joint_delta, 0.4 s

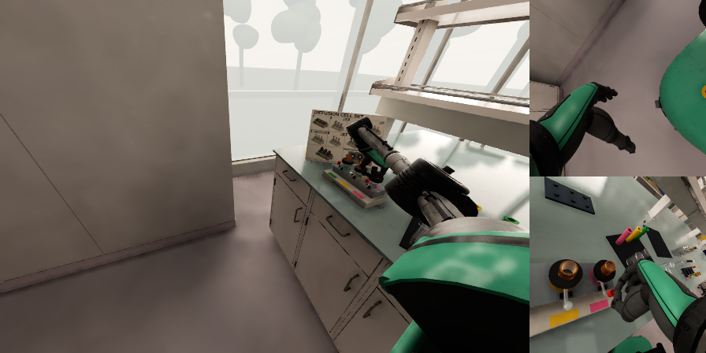R joints 74 62 -48 37 30 -106 102, 393 -737 968, 0 0 -100, -75 -66 0, 0, tips 17 40 106, 19 51 108, 7 44 68, -10 41 61, -21 41 55. L joints -26 10 1 62 3 -1 -4, 131 312 419, -13 16 -98, -99 7 14, 96, tips 15 12 123, 21 -106 124, 4 -106 125, -13 -107 122, -28 -104 102. Torso joints 264. Base. Head -32 28. Camera 124 -49 1338, 70 -47 -55, -53 -85 5

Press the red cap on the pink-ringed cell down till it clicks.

R487499503499505508507500t500502499i500498499m500500500r500500500l500500500 B500500500
